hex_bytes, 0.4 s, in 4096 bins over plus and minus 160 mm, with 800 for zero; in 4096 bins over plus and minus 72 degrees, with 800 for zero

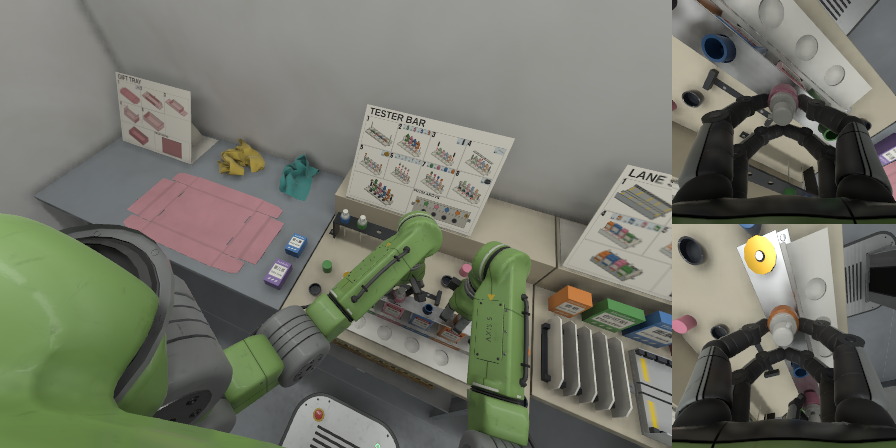R 297 705 248, 0 100 1, -65 0 -76, 25, tips 18 -21 146, 18 20 146, -18 6 142, -18 -5 141. L 162 705 319, 0 100 0, -97 0 -22, 26, tips 19 20 146, 18 -22 146, -18 -6 141, -18 5 141. Base. Camera 849, 0 80 60, 100 0 0

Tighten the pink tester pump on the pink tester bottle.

85275780B7FF80CD4DEA47F879C83980088285180087084380078184F8587527FD809801D43E927F686582F80077584F800781846800879844800800800
